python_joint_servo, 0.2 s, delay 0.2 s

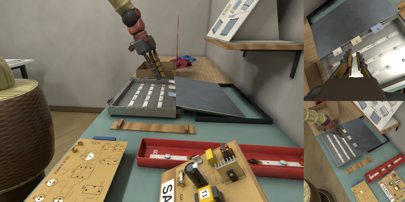R joints -12 20 20 100 -42 23 96, 685 65 94, 40 -18 -90, -69 -70 -18, 13. Torso joints 171. Base. Camera 455 -744 300, 22 90 -37, 97 -23 0
arm.servo_j([-0.207, 0.357, 0.353, 1.745, -0.729, 0.394, 1.668])
arm.gripper.move(0.013)
torso.move(0.171)
base.move(0.000, 0.000, 0.000)

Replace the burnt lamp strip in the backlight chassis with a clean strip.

arm.servo_j([-0.319, 0.276, 0.531, 1.752, -1.537, 0.478, 1.974])
